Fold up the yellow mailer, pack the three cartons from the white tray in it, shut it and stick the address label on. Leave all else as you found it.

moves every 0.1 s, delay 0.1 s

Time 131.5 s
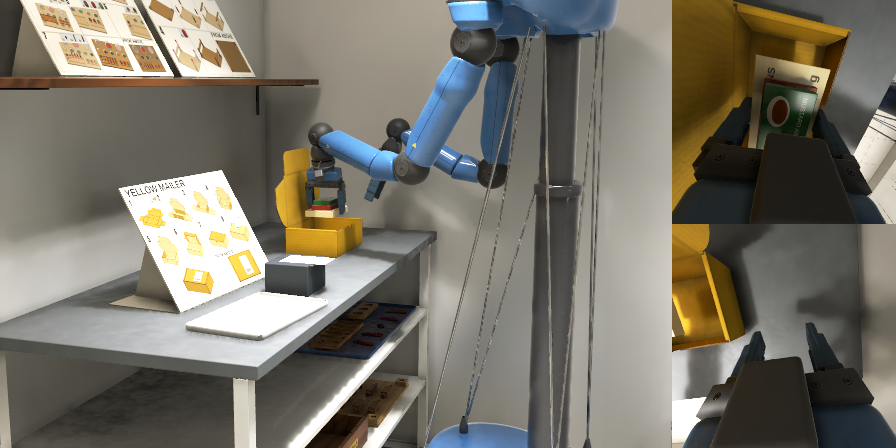C509 R527590926465593512533500595060e617566893 L493594878507598519594500467085e549555818

hold
L497513500
L495527501
L496532501
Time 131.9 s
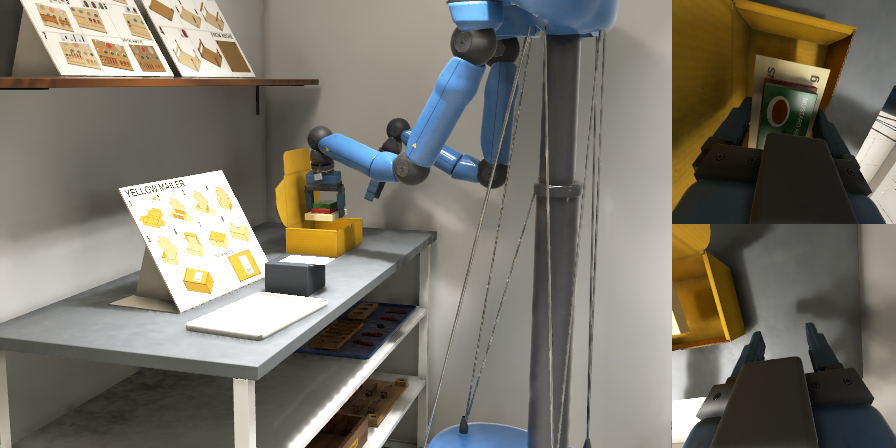C509 R527590926465593512533500595060e617566893 L492598878507598520594500467085e549555818

L497531501
L499531500
L500530499
L500525499
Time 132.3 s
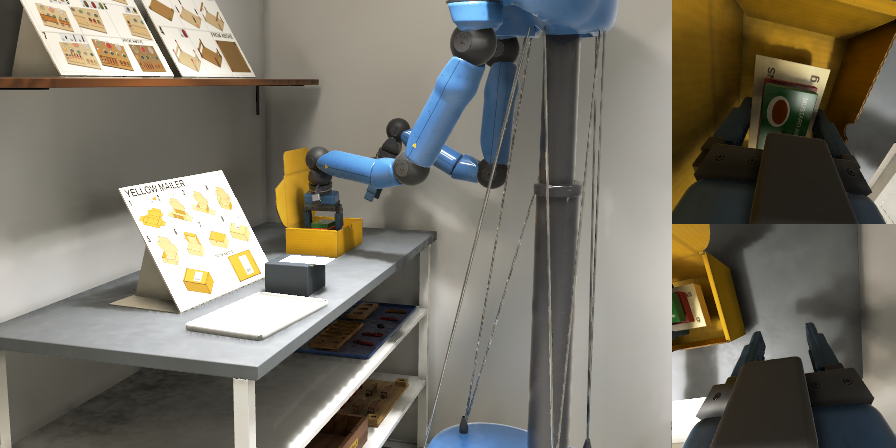C509 R527590926465593512533500595060e617566893 L491611879507598520594500467085e549555817

L499518500
L500509500
L500502500500500500510
hold
